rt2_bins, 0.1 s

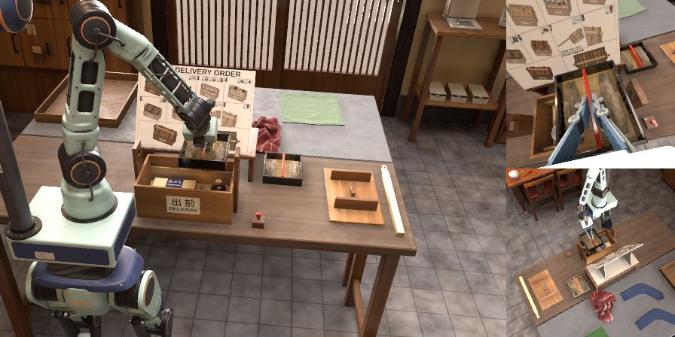R 346 -272 1050, 62 0 -79, 0 -100 0, 7. Base. Camera -1005 -481 1931, 82 3 -58, 7 -100 5

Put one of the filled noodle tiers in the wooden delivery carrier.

0 129 126 117 127 128 128 255 128 128 128
